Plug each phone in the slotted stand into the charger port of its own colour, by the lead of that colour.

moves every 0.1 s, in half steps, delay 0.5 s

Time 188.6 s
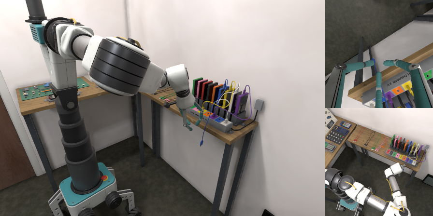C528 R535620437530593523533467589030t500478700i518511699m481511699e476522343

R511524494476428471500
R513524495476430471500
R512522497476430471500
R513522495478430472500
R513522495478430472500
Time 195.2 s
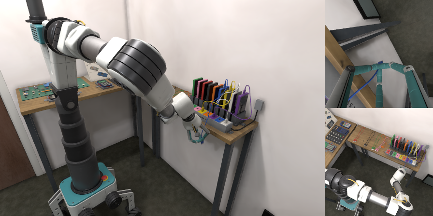C528 R547638436542585532413526543000t500498699i505504698m495505700e480522347

R536384536494552517500
R544406544488552508500
R546424548484548501500
R538444537485536500500
R521466523
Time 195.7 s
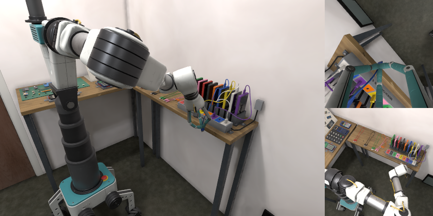C528 R548613434534591524423512562000t500497700i505504698m495505700e476519343

hold
hold
hold
hold
hold
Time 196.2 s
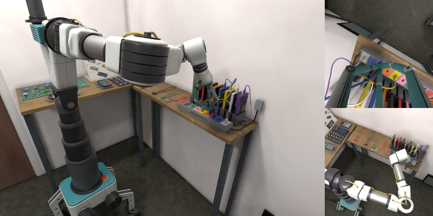C528 R556597441534594506446514583000t500497700i505504698m495505700e490522356

hold
hold
hold
hold
R500496500500498500500
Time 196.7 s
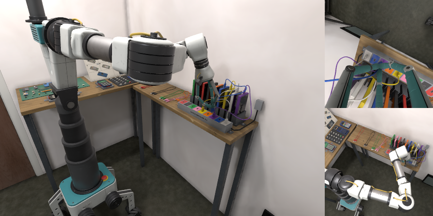C528 R557596441534594504448515584000t500497700i505504698m495505700e491522356

R512500497499476502500
R525504494498452505500
R535506492497432507500
R539506491496424509500
R539506491496422509500
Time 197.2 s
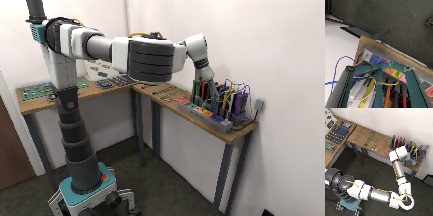C528 R557596441534594504447515584000t500497700i505504698m495505700e490522356

R537508495497424507500
R533518500498442505500
R529526504499464502500
R517520506
R506510505
